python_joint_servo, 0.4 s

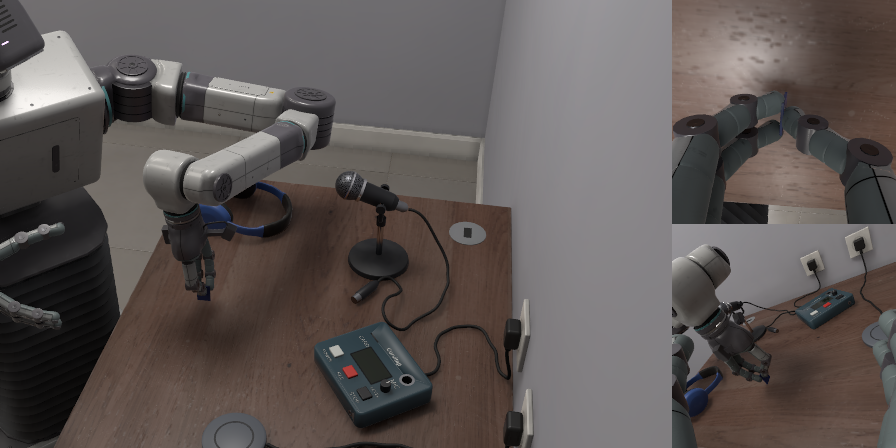R joints 37 48 -10 132 -87 40 -93, 541 -67 239, 45 89 -7, 80 -44 -40, 126, tips 0 -75 146, 12 74 147, -12 74 147. L joints 101 53 -71 120 -99 105 22, 513 187 65, 9 10 -99, 75 -66 0, 0, tips 0 6 144, 12 -7 146, -12 -7 146. Torso joints 69. Camera 1549 -310 1088, -63 48 -61, 59 81 3
right.servo_j([0.644, 0.832, -0.178, 2.305, -1.519, 0.699, -1.625])
right.gripper.move(0.126)
right.move_thumb(0.000, -0.075, 0.146)
right.move_index(0.012, 0.074, 0.147)
right.move_middle(-0.012, 0.074, 0.147)
left.servo_j([1.765, 0.921, -1.232, 2.087, -1.726, 1.829, 0.385])
left.gripper.move(0.000)
left.move_thumb(0.000, 0.006, 0.144)
left.move_index(0.012, -0.007, 0.146)
left.move_middle(-0.012, -0.007, 0.146)
torso.move(0.069)

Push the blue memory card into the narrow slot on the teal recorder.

left.servo_j([1.967, 0.940, -1.322, 1.903, -1.591, 1.851, 0.648])
left.move_thumb(0.000, -0.017, 0.130)
left.move_index(0.012, 0.011, 0.136)
left.move_middle(-0.012, 0.011, 0.136)
